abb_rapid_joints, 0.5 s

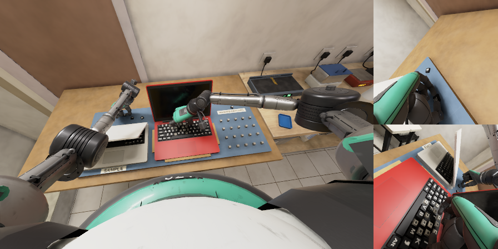R joints 61 35 -93 89 81 -38 -42, 425 -26 894, 13 -7 -99, 3 100 -6, 28, tips 16 17 107, 16 76 107, 6 43 74, -10 41 65, -21 39 59. L joints 44 8 -30 39 -10 -89 98, 546 300 862, -11 2 -99, -10 -99 -1, 4, tips 18 -32 106, 18 -60 108, 7 -43 69, -10 -40 62, -21 -40 55. Torso joints 420. Base. Head -7 58. Camera 71 -8 1465, 53 -6 -85, -11 -99 0
T_ROB_R: MoveAbsJ [60.9,35.3,-93.5,89.5,81.1,-38.4,-41.7], vmax, fine, tool0;
T_ROB_R: g_MoveTo 27.6;
T_ROB_R: Set_thumb [16.0,17.2,106.7];
T_ROB_R: Set_index [16.1,76.4,107.2];
T_ROB_R: Set_middle [6.3,43.4,74.1];
T_ROB_R: Set_ring [-9.6,40.9,65.3];
T_ROB_R: Set_little [-21.4,39.2,59.1];
T_ROB_L: MoveAbsJ [44.0,8.1,-30.1,39.1,-10.1,-89.2,98.2], vmax, fine, tool0;
T_ROB_L: g_MoveTo 4.3;
T_ROB_L: Set_thumb [17.8,-32.3,106.4];
T_ROB_L: Set_index [18.1,-59.8,108.1];
T_ROB_L: Set_middle [6.6,-43.4,68.8];
T_ROB_L: Set_ring [-9.6,-40.1,61.7];
T_ROB_L: Set_little [-20.8,-39.8,55.4];
Set_torso [419.5];
Set_base [0.0,0.0,0.0];
Set_head [-6.5,57.5];

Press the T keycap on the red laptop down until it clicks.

T_ROB_R: MoveAbsJ [62.0,35.7,-94.4,89.9,78.9,-41.1,-39.5], vmax, fine, tool0;
T_ROB_R: g_MoveTo 27.3;
T_ROB_R: Set_thumb [16.0,17.7,106.6];
T_ROB_R: Set_index [16.6,75.8,107.0];
T_ROB_R: Set_middle [6.3,43.4,74.3];
T_ROB_R: Set_ring [-9.6,39.9,65.6];
T_ROB_R: Set_little [-21.1,39.1,59.0];
T_ROB_L: MoveAbsJ [36.1,14.4,-30.8,57.9,-8.9,-92.7,90.6], vmax, fine, tool0;
T_ROB_L: g_MoveTo 0.0;
T_ROB_L: Set_thumb [18.4,-34.3,104.4];
T_ROB_L: Set_index [18.5,-55.3,106.2];
T_ROB_L: Set_middle [6.6,-44.4,65.3];
T_ROB_L: Set_ring [-9.6,-40.0,59.2];
T_ROB_L: Set_little [-21.0,-39.9,53.1];
Set_head [-6.4,57.5];
